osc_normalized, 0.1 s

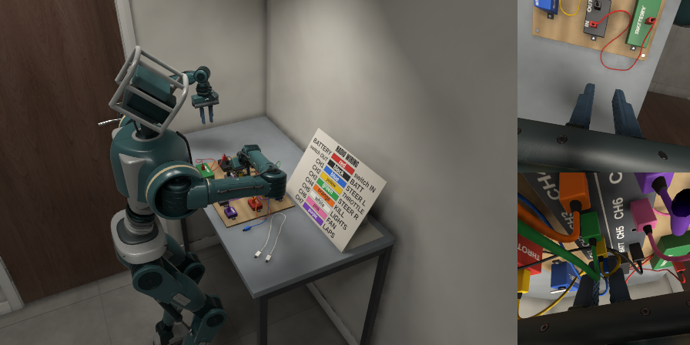R 410 164 64, 0 65 -76, -100 0 0, 13. L 359 390 206, -1 -10 -99, -100 1 1, 25. Base. Camera -169 -1259 1109, 35 74 -57, 90 -43 -1

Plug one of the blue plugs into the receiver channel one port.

[0.002, -0.001, -0.006, 0.002, -0.003, -0.005, 0.99, 0.000, 0.000, 0.000, 0.000, 0.000, 0.000, 0.55, 0.000, 0.000, 0.000]
